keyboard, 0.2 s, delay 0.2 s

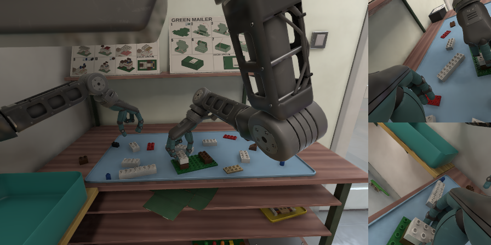R -22 346 609, 0 100 0, -95 0 -30, 26, tips 16 24 124, 24 65 125, 6 66 125, -10 43 56. L -215 273 675, 0 100 0, -70 0 -72, 43, tips 15 -18 124, 24 -76 126, 6 -76 125, -10 -40 66. Base. Camera 399, -1 34 94, 100 3 0

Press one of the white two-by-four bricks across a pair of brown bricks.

R> d1 f4 s2 x16 thumb 0 1 -1 index 0 -1 0
